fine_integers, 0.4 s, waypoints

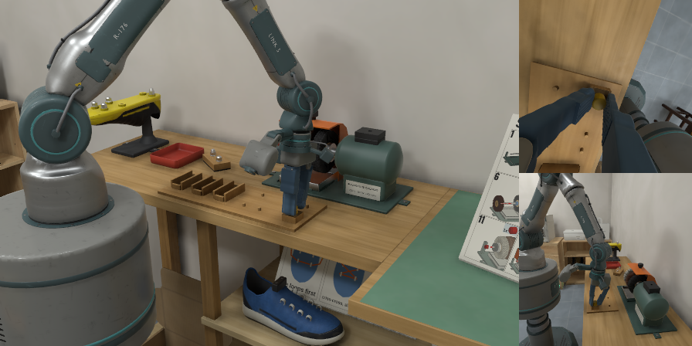R 420 -247 31, -15 -1 -99, -98 -11 15, 19. Base. Camera -480 -954 569, 70 62 -37, 65 -76 -3
42014,-24742,3139,22577,-20245,-1553,1934,0,0,0

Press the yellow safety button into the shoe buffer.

51776,-27094,14481,22533,-20296,-1517,12,-2,-3,-5
